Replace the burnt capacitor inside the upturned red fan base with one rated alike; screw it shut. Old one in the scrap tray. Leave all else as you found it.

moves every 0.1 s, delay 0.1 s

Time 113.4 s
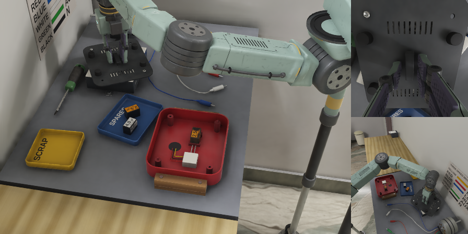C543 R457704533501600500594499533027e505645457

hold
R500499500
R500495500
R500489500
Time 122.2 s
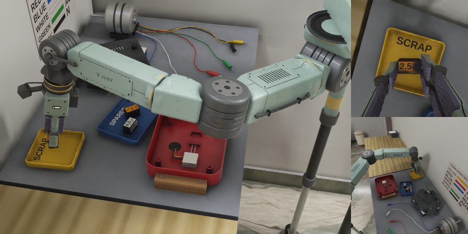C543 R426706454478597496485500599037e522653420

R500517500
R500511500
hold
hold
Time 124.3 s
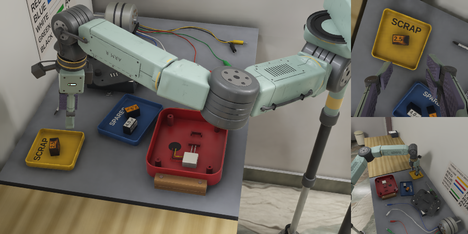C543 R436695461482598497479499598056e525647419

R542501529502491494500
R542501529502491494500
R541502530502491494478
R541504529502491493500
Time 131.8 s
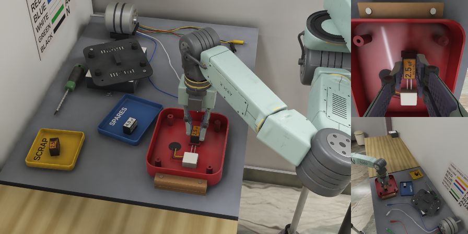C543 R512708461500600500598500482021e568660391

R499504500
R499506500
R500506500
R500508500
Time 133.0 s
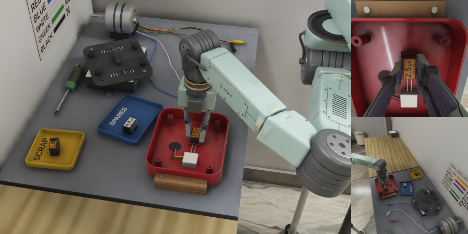C543 R512709461500600500598500482021e568661391

R499506500
R499503500
R499500500
R499498500
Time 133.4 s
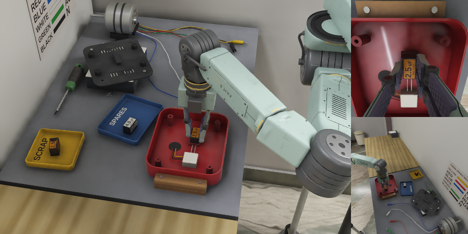C543 R512709461500600500598500482021e568660391

R499497500
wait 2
R499498500
R499499500501500500519
hold
R500500500
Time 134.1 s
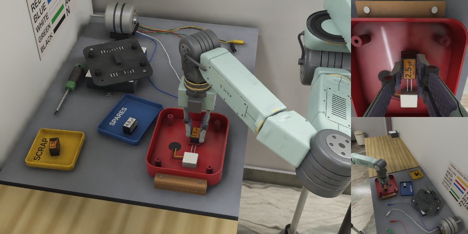C543 R512709461500600500598500482022e568660391

hold
hold
hold
R500499500
R500495500
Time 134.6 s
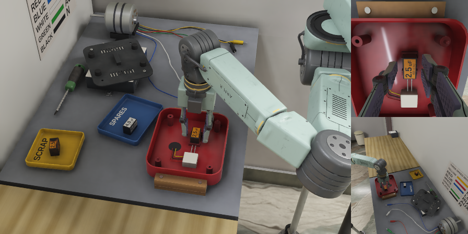C543 R512709461500600500598500482040e569661391

R500488500
R498477502
R495469506500499500496e493473507
R485471519500496500500e477468513
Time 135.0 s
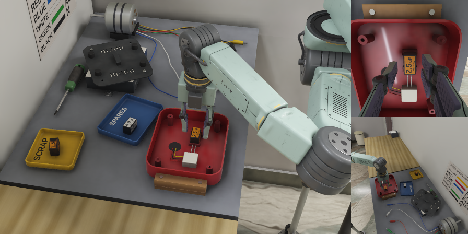C543 R512704461500600500598500482040e568658391

R476479532500493500500e460470521
R469489541500492500500
R467495542500491500500
R467497543500491500500
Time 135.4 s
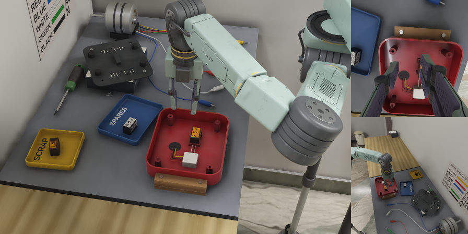C543 R503694472500600500600500490036e554645399

R468498543500491500500
R467498544500491501500
R467498542500491501500
R467498543501491501500
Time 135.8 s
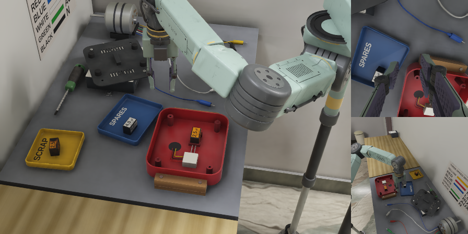C543 R491693489501600500600499502036e534639413

R467498543501491501500
R466498544500491501500
R466498543500491501500
R467498542500491501500
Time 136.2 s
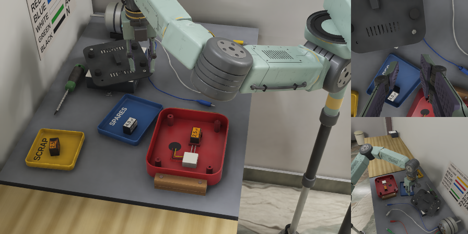C543 R475692509501600500599499517036e520637431

R467498542501491501500
R471498538501492501500
R475499531500494501500
R482500521500496501500
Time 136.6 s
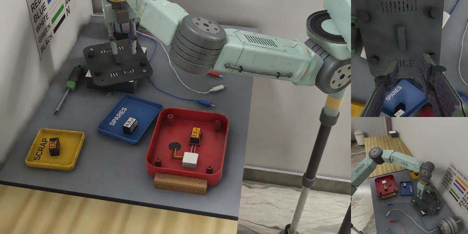C543 R462691527501600500596499529036e510637451

R489501513500497501500
R494500506
R498500502
hold
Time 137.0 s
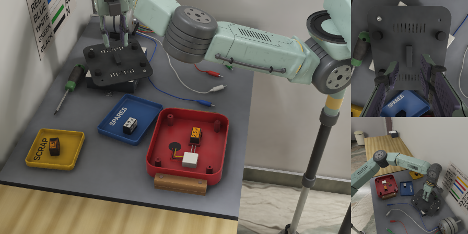C543 R457690534500600500594500533036e507638459

hold
hold
hold
R500504499
R500509499
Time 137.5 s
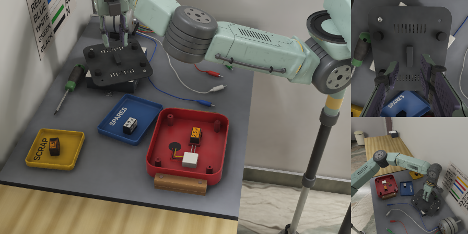C543 R457690533500600500594500533036e507638459

R500517500
R500522500
R500524500
R500521500
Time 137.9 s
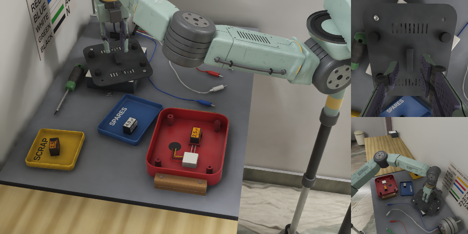C543 R457697533500600500594500533036e506641458

R500515500
R500511500
R500506500
hold
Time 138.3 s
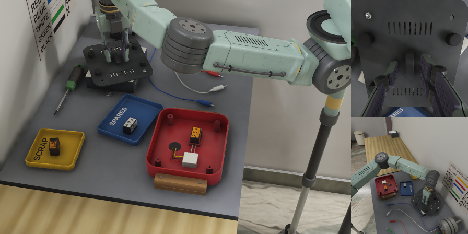C543 R457704533500600500594500533036e505644457

hold
R500499500500500500464
hold
hold
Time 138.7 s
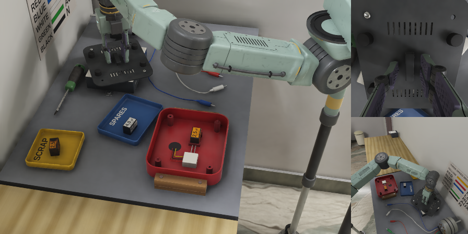C543 R457704533500600500594500533035e505644457

hold
hold
hold
hold
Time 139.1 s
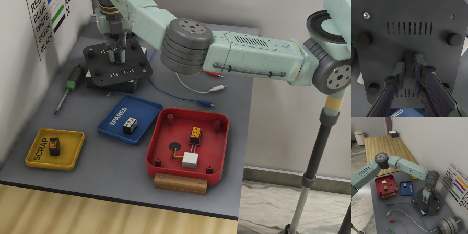C543 R457704533500600500594500533014e505644457

hold
hold
hold
hold
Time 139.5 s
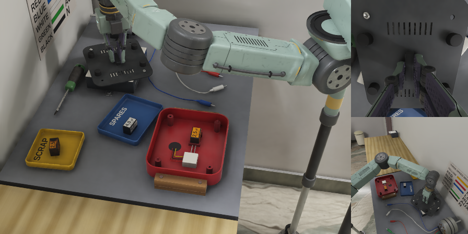C543 R457704533500600500594500533013e505644457

R500498500
R500495500
R500493500
R500493500
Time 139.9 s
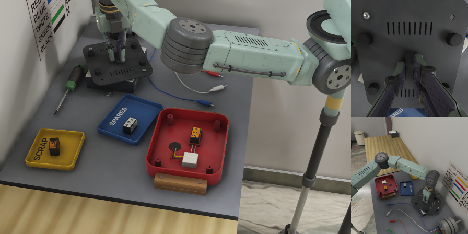C543 R457703533500600500594500533013e505644457

R500493500
R501494500
R501496500
hold
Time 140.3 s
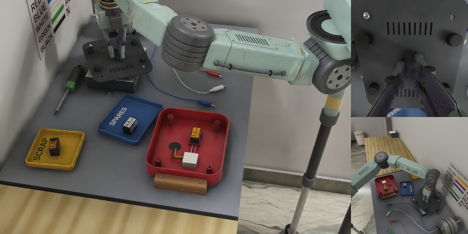C543 R457700533500600500594500533013e506642457

hold
hold
R500494500
R500488499
R503478495500501500500
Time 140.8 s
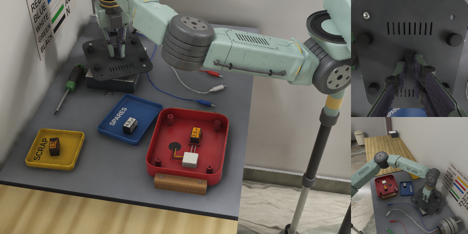C543 R457699533500600500594500533013e506642457

R507472489500502500500
R514479478500504500500
R520491468500506500500
R524499462500507499500
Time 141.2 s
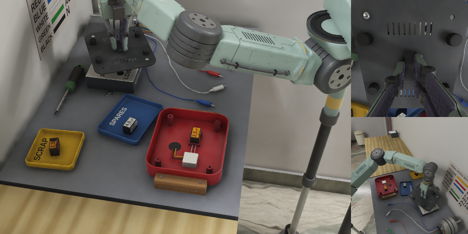C543 R461690527499600500596501529013e509637453

R525500461500507499500
R524500462500507499500
R524500461500508499500
R525500461500508499500
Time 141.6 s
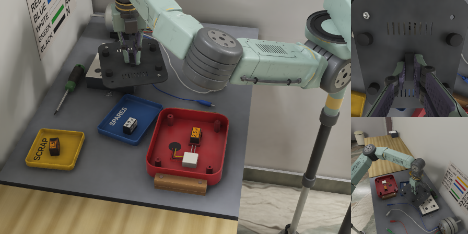C543 R471690510499600500598501519013e517636435

R525500462500507499500
R524501462500507499500
R524501461499507499500
R524500461499507500500
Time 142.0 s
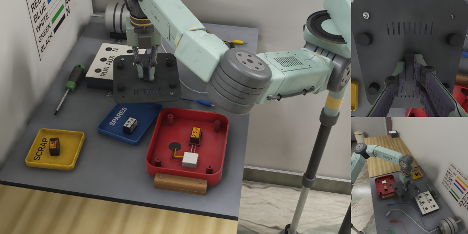C543 R482690494500600501600500508013e529637420

R525500462500507500500
R525500461500507499500
R524500461500507499500
R524500462500507499500
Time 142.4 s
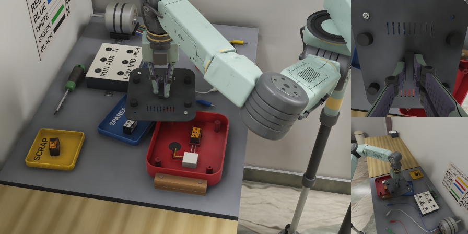C543 R492690478499600501600501498013e543640406

R525500462499507499500
R524500462499507499500
R523501463500507500500
R520507468500506500500e541503487
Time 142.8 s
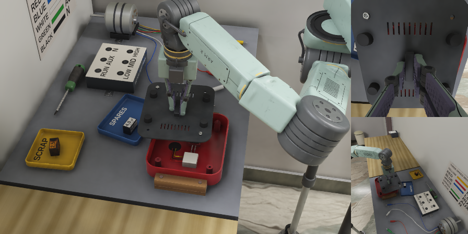C543 R501690464500600500599500489013e559646396

R516513475500505499500e536496492
R509519486
R503521495
R500519499
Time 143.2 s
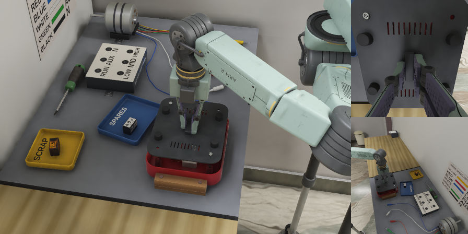C543 R508696453500600501598500482013e573647392

R500513500
R500507500
hold
hold
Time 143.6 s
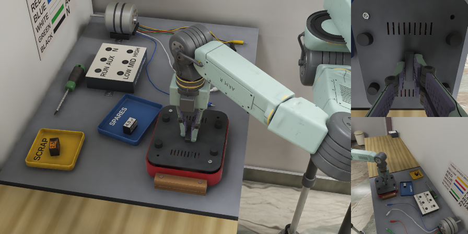C543 R508701453501600501598500482013e573650391

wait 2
R500500500
R500501500
R500503500
R500504500
R500504500
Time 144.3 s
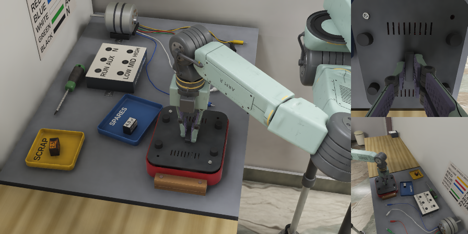C543 R508702453501600501598500482013e573651391

hold
hold
hold
R500501501
R500503501
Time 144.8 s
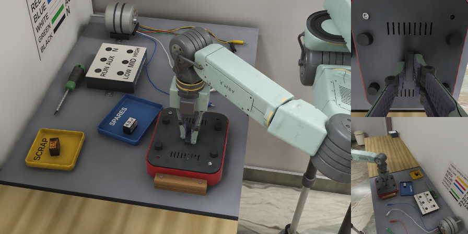C543 R508703453500600501598500482013e573651391

R500504500
R500504500
R500503500
R500502500500500500500
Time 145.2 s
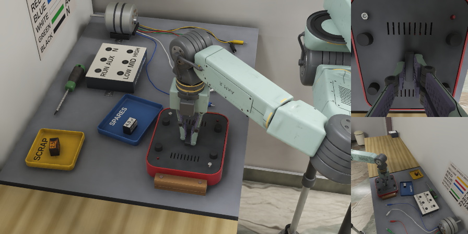C543 R508704453500600500598500482013e573652391

R500502500
hold
hold
R500501500
R500500500500500500523
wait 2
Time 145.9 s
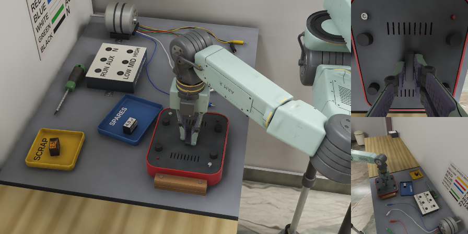C543 R508704453500600500598500482016e573651391

hold
hold
hold
R500499500
R500494500
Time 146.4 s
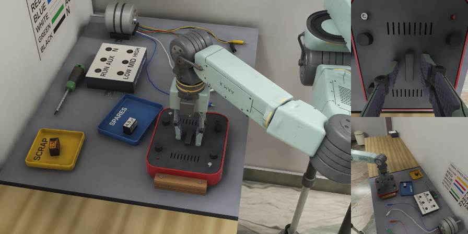C543 R508704453500600500598500482036e573651391

R500487501500500500510
R497475503
R492468508500500501500
R479474520499500502500
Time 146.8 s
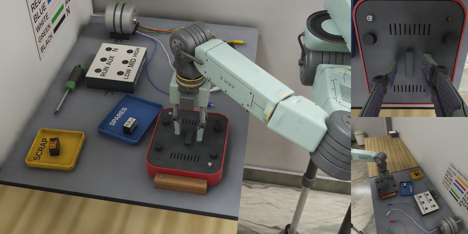C543 R508699454500600500598500482044e572649392

R468487531497500502500
R460496538497500502500
R459501540497500503500
R459503539497500504500
